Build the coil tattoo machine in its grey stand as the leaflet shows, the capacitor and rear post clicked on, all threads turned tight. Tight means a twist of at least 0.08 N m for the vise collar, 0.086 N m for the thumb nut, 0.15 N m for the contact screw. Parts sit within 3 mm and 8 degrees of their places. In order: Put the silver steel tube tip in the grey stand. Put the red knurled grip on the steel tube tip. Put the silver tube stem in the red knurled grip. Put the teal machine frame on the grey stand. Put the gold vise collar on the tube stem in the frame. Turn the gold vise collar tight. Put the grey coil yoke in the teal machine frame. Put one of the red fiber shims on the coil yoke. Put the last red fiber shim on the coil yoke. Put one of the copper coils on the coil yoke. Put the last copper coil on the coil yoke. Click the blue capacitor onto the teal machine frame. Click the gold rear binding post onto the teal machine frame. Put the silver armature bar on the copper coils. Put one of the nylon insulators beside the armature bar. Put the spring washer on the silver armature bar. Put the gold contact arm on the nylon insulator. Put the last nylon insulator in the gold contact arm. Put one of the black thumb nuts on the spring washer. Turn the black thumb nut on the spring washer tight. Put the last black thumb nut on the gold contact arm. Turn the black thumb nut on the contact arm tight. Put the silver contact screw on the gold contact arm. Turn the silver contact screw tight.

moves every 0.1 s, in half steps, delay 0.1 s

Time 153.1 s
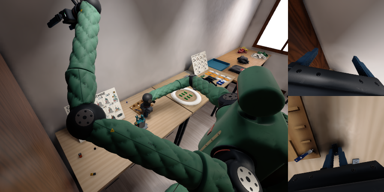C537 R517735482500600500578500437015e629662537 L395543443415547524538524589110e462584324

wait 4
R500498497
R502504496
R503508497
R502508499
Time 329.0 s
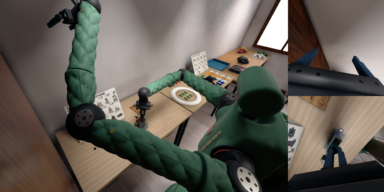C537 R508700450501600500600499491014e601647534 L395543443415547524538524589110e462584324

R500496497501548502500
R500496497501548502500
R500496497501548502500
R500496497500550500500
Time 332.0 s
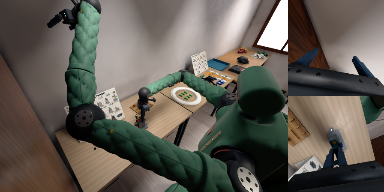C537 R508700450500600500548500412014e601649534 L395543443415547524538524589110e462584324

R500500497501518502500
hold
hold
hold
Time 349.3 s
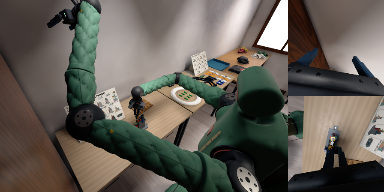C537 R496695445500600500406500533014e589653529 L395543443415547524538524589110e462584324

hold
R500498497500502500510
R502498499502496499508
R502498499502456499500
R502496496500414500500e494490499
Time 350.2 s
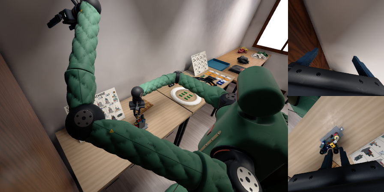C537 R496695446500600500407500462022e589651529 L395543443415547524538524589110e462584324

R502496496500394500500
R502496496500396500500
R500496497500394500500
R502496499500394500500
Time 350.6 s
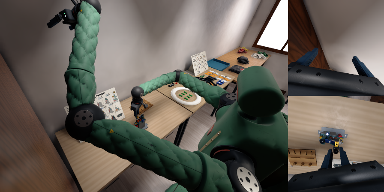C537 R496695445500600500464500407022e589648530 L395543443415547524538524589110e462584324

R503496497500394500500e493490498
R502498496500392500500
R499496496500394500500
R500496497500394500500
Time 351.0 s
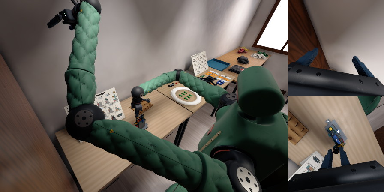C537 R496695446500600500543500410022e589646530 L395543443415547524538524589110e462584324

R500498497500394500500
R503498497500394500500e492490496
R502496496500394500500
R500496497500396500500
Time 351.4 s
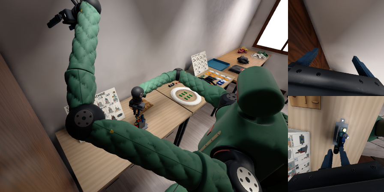C537 R496695446500600500595500469022e589644530 L395543443415547524538524589110e462584324

R500498497500396500500
R500496497500394500500
R502496496500396500500
R502496496502396499500e489492496
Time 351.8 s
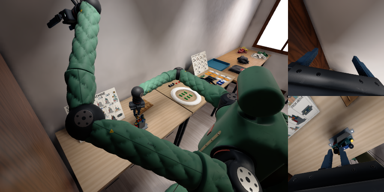C537 R496695446500600500588500547022e589642530 L395543443415547524538524589110e462584324

R502496499502392499500
R500496497500394500500
R502498496500394500500
R502498496500394500500e493494498
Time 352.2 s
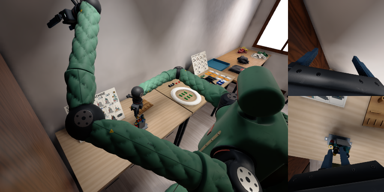C537 R496695446500600500528500596022e589640531 L395543443415547524538524589110e462584324

R500498497500396500500
R500496497500426500500
R502496496500468500500
hold
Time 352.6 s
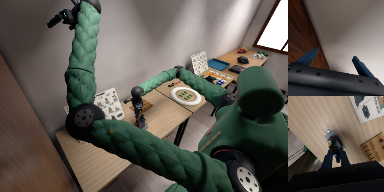C537 R496695445500600500458500591022e589639531 L395543443415547524538524589110e462584324

hold
R502498499500500500489
R502498499500506500500
R500498497500546500500
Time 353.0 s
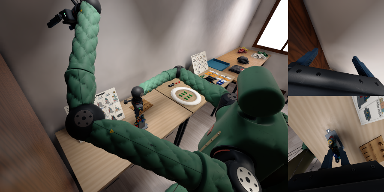C537 R496695446500600500456500590022e589639531 L395543443415547524538524589110e462584324

R500496497502586499500
R500496497500604500500
R500496497501604502500e496508498
R500496497501606502496
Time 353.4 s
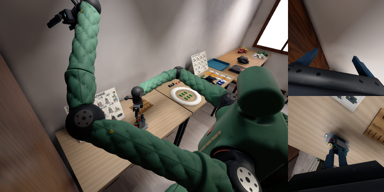C537 R496695446500600500528500596014e589640531 L395543443415547524538524589110e462584324

R500496497500606500500
R502496496500608500500
R502496496500604500500e496510498
R500496497500604500500
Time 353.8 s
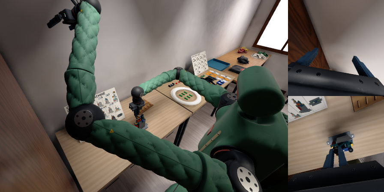C537 R496695445500600500583500555014e589642530 L395543443415547524538524589110e462584324

R500496497500608500500
R500496497501606502500
R502496499501604502500e495508497
R502496499501604502500
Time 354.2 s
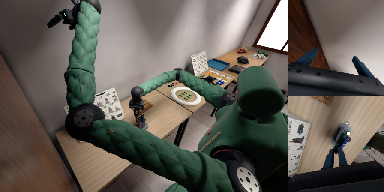C537 R496695445500600500597500478014e589644530 L395543443415547524538524589110e462584324

R500498497501604502500
R500498497500606500500
R500498497500606500500
R502496496500606500500e495510497
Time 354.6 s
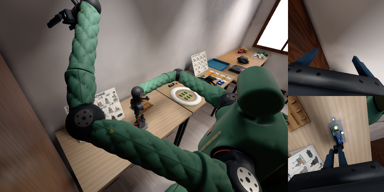C537 R496695446500600500552500414014e589646530 L395543443415547524538524589110e462584324

R502496496501608502500
R503496497500606500500
R502496496500606500500
R502496496500606500500
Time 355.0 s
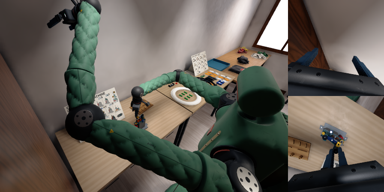C537 R496695446500600500473500404014e589647530 L395543443415547524538524589110e462584324

R502496496500604500500e493512495
R500496497500606500500
R500496497500608500500
R500496497500606500500
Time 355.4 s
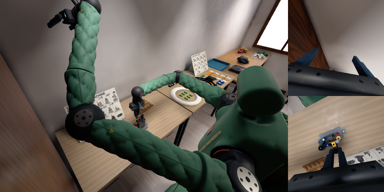C537 R496695446500600500412500453014e589650530 L395543443415547524538524589110e462584324

R500496497500604500500e493512495
R500496497500606500500
R502496496500574500500
R502496496500530500500
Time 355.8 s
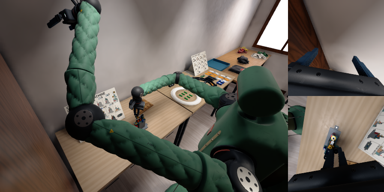C537 R496695446500600500404500528014e589653529 L395543443415547524538524589110e462584324

hold
hold
hold
R502496499502500499510
R502496499502494499508
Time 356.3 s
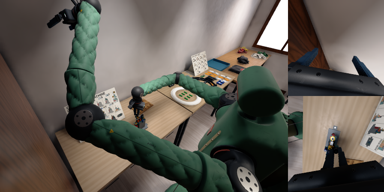C537 R496695446500600500406500534014e589653529 L395543443415547524538524589110e462584324

R502496496500456500500
R502498496500414500500
R500498497500396500500e496490501
R500496497500394500500
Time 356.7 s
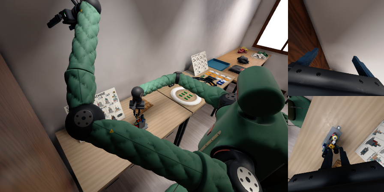C537 R496696445500600500400500491022e589652529 L395543443415547524538524589110e462584324

R500494497500396500500
R502498496500394500500
R500498497500392500500e494490499
R500496497500394500500
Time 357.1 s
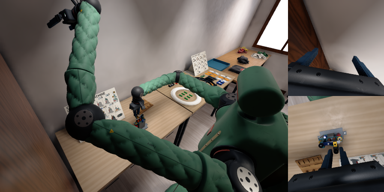C537 R496696445500600500438500422022e589650530 L395543443415547524538524589110e462584324

R500494497500394500500
R503498497500394500500
R503498497500394500500
R502496496500394500500e494492499
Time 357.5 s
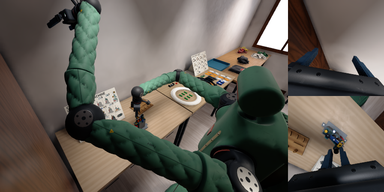C537 R496695446500600500514500401022e589647530 L395543443415547524538524589110e462584324

R499496496500394500500
R500496497500394500500
R500498497500396500500
R500496497500394500500e494492499
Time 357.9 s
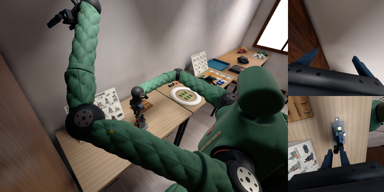C537 R496695446500600500580500441022e589645530 L395543443415547524538524589110e462584324

R502496496500392500500
R503496497500394500500
R500498497500394500500
R500498497500396500500
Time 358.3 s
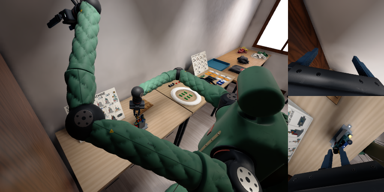C537 R496695446500600500598500518022e589643530 L395543443415547524538524589110e462584324

R502496496500394500500e493492498
R502496496500392500500
R500496497500394500500
R500498497500394500500
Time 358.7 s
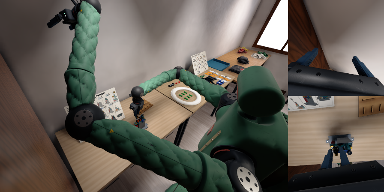C537 R496695445500600500555500583022e589641531 L395543443415547524538524589110e462584324

R502498499500392500500
R503498497502392499500e489492496
R502496496502398499500
R499494496500428500500
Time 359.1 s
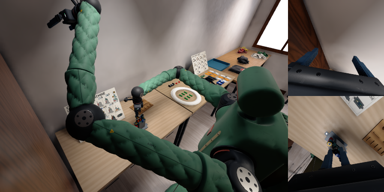C537 R496696446500600500478500597022e589639531 L395543443415547524538524589110e462584324

R500496497500468500500
hold
hold
R500498497500500500489
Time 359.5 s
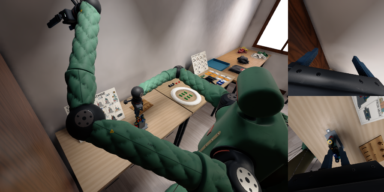C537 R496695446500600500455500590022e588639531 L395543443415547524538524589110e462584324

R500498497500506500500
R502498496501544502500
R502498496501586502500
R500498497500606500500e496508498
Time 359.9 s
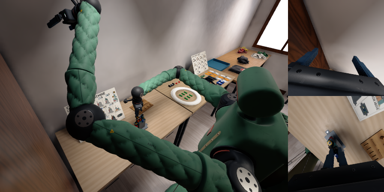C537 R496695446500600501478499597014e588639531 L395543443415547524538524589110e462584324

R500498497498604501496
R500498497500606500500
R500496497500606500500
R500496497500606500500
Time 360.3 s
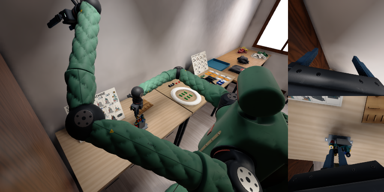C537 R496695446500600500554500584014e588640530 L395543443415547524538524589110e462584324

R502496499501606502500e495510497
R503496497501608502500
R503496497501608502500
R500498497500606500500
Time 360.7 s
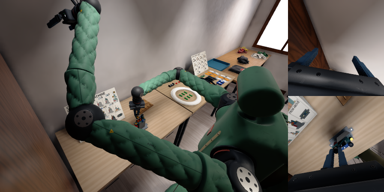C537 R496695446500600500598500518014e589642530 L394543442415547524538524589110e462584324

R500498497500604500500e495512497
R500498497500608500500
R500498497501608502500
R502498496501606502500e496512498
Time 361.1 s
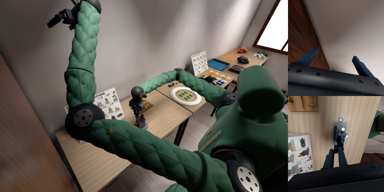C537 R496695446500600500581500441014e589644530 L395543443415546524538524589110e462583324

R503496497500604500500
R502496499500606500500
R500496497500608500500
R502496496500606500500
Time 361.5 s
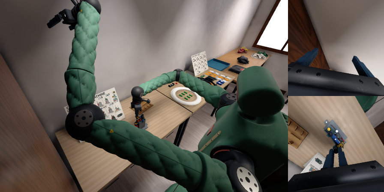C537 R496695446500600500513500401014e589646530 L394543443415547524538524589110e462584324

R502496496500604500500e493512495
R502496496500604500500
R502496496500608500500
R502496496500606500500
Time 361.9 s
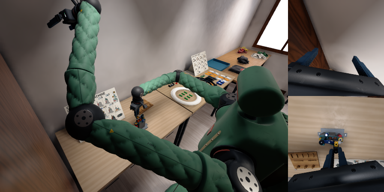C537 R496695446500600500438500422014e589649530 L395543443415547524538524589110e462584324

R500496497500606500500e493512495
R500496497500608500500
R500496497500606500500
R500496497500604500500
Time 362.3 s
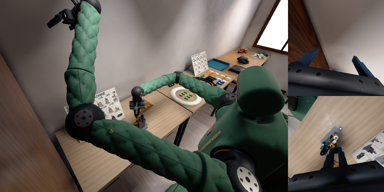C537 R496695446500600500400500491014e589651529 L395543443415547524538524589110e462584324

R500496497500574500500
R502496496502532499500
hold
hold
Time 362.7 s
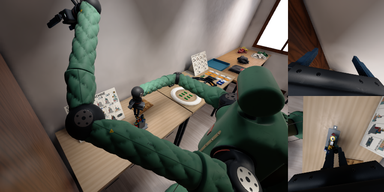C537 R496695446500600500406500534014e589653529 L395543443415547524538524589110e462584324

R502496499500500500500
hold
hold
R502496499
hold
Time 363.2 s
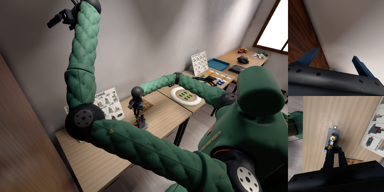C537 R496695446500600500406500534014e589653529 L395543443415547524538524589110e462584324

hold
R502496499500500500510
R500496497500494500508
R500496497501456502500e494494499
R502496496501414502500
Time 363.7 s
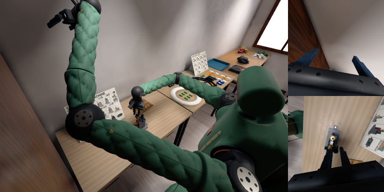C537 R496695446500600500404500528024e589653529 L395543443415547524538524589110e462584324

R502496496502396499500
R500496497502394499500
R500496497500396500500e494490499
R502498496500394500500
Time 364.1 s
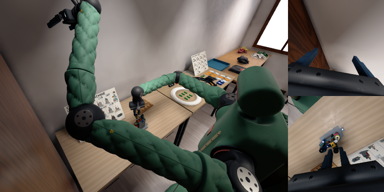C537 R496695446500600500412500452022e589651529 L395543443415547524538524589110e462584324

R502498496500396500500
R500496497500394500500
R502496499500394500500e493490498
R503496497500396500500
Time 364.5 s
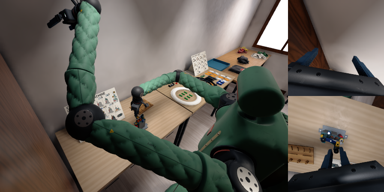C537 R496695446500600500474500403022e589648530 L395543443415547524538524589110e462584324

R502496496500396500500
R500498497500394500500
R500498497500396500500
R500496497500392500500e493492498
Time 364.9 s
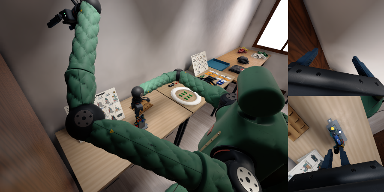C537 R496695446500600500551500414022e589646530 L395543443415547524538524589110e462584324

R500496497500394500500
R502496496500396500500
R502498496500396500500
R500496497500392500500e493494498
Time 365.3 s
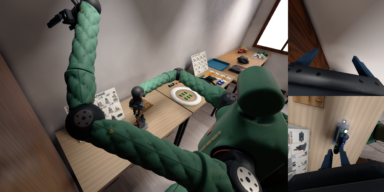C537 R496695446500600500598500478022e589644530 L395543443415547524538524589110e462584324

R500496497500394500500
R500496497502396499500
R503498497502396499500
R502498496500392500500e493494498
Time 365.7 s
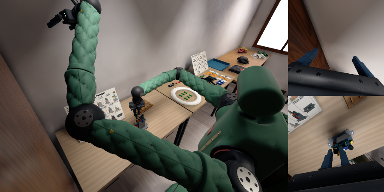C537 R496695446500600500584500555022e589642530 L395543443415547524538524589110e462584324

R500498497500392500500
R500496497500394500500
R502496496500394500500
R503496497500394500500e492492496
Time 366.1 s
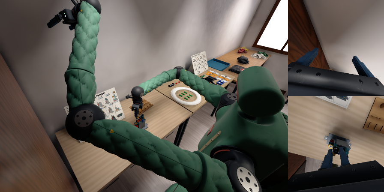C537 R496695446500600500517500598022e589640531 L395543443415547524538524589110e462584324

R502496499500398500484
R500496497500426500500
R500498497502468499500
hold
